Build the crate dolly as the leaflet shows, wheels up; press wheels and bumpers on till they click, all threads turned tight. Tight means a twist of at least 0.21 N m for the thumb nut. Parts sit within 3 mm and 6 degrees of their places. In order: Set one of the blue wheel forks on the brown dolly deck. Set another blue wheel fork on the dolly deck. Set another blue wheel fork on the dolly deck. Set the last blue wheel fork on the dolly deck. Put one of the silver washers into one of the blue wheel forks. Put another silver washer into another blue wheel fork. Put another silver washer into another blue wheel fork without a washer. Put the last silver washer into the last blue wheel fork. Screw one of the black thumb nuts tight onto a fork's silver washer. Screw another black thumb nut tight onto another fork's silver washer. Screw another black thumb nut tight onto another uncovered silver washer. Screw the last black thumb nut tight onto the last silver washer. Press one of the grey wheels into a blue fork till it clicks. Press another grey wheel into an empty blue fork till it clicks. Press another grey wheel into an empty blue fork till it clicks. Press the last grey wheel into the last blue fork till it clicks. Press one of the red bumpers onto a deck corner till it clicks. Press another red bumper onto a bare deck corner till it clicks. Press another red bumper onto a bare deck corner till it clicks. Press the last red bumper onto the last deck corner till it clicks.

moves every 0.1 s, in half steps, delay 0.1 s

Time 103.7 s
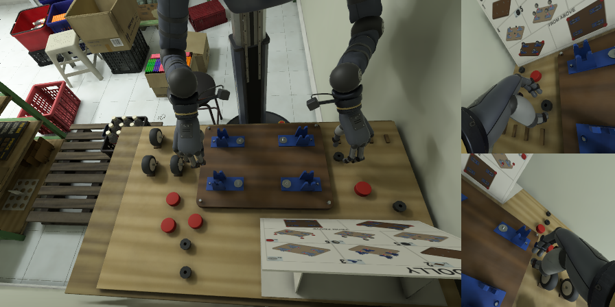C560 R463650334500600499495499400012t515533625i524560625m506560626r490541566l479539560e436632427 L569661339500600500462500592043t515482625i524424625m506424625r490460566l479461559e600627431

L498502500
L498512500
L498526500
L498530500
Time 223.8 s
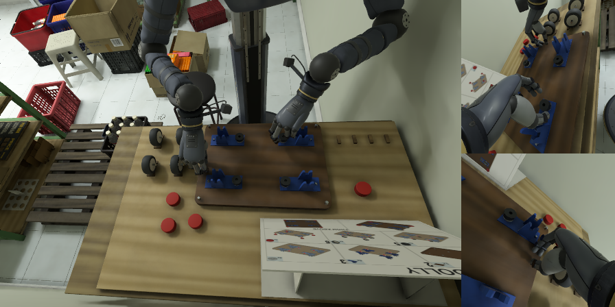C560 R462665336500600500492500400012t516533624i524560625m506560625r490540566l479539560e420625427 L527653356500600499578501563047t516484624i524422625m506422625r490460562l478460557e609616418

L498486496t499500500r500500502
Lr500500502
Rt502499500 Lr500500502
hold
Lr500499501l501501501
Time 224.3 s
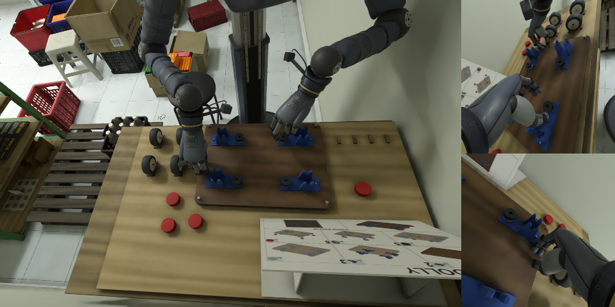C560 R462665336500600500492500400012t515533624i524560625m506560625r490540566l479539560e420625427 L527652356500600500578500563047t516484624i524423626m506422626r490460566l479461560e609616417

Rt502499501
L500502496
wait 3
L500500494
L503496488500498500500
L511488476498496500500e492506504
Rt502499501 L520478463496494500500e486514509
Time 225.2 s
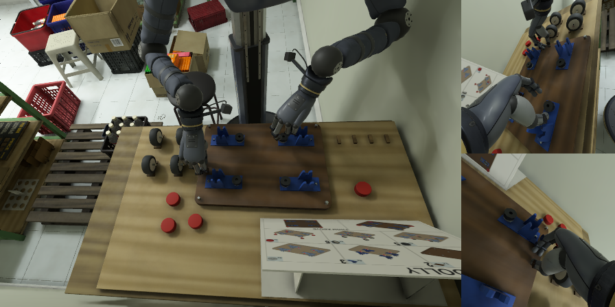C560 R462665335500600500492500400012t515533624i524560625m506560625r490540566l479539560e420625427 L528651354500600499577501564047t516484624i524423626m506422626r490460566l479461560e609616417

L530472455494490500500e484516511
L544466448494488498500e480518511
L558466447494484498500e479520515
L570470449496482500500e477522517
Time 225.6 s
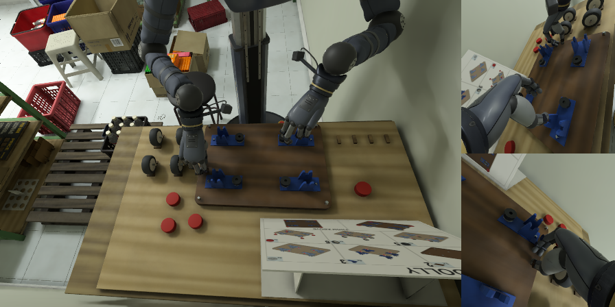C560 R462665336501600500492500400012t515533624i524560625m506560625r490540566l479539560e420625427 L538643344500600494570504571047t516484624i524423626m506422626r490460566l479461560e605620420

Rt502499501 L580474456498482500500e475522519
L591482466502480498500e475520521
L593492476504480500500e475520521
L589500486506482500500e477518521
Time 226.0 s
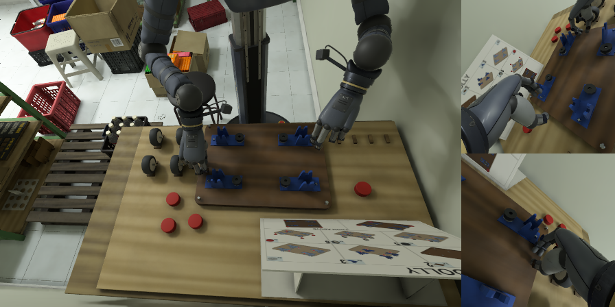C560 R462665335500600500492500400012t515533625i524560625m506560625r490540566l479539560e420625427 L557639337500600494559504581047t516484624i524423626m506422626r490460566l479461560e599625424

L582504496506484500500e479516519
L570508501506486500500e483514517
L552510504506488500500e487510513
L534508503504492500500e490506508
